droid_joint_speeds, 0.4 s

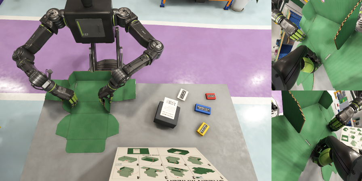R joints 72 37 -61 88 87 -74 -56, 551 -125 818, 34 -9 -94, -6 99 -12, 24, tips 14 26 124, 20 63 122, 4 67 125, -13 67 121, -28 69 110. L joints 84 37 -78 87 96 -66 -56, 549 109 824, 34 9 -94, 10 99 13, 0, tips 6 -38 123, 21 -44 122, 4 -51 124, -12 -51 121, -31 -52 110. Torso joints 251. Base. Camera 922 245 1657, -46 3 -89, 5 100 2

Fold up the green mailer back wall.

[0.26, -0.01, 0.13, 0.00, 0.10, -0.23, 0.29, 0.08, 0.000, -0.071, 0.000, 0.000, 0.071, -0.008, 0.000, 0.067, 0.000, 0.001, 0.058, 0.003, 0.000, 0.064, -0.006, -0.01, -0.02, 0.00, -0.04, 0.03, -0.04, -0.11, 1.00, 0.000, 0.000, 0.000, 0.000, 0.000, 0.000, 0.000, 0.000, 0.000, 0.000, 0.000, 0.000, 0.000, 0.000, 0.000, 0.000, 0.000, 0.000, 0.000]
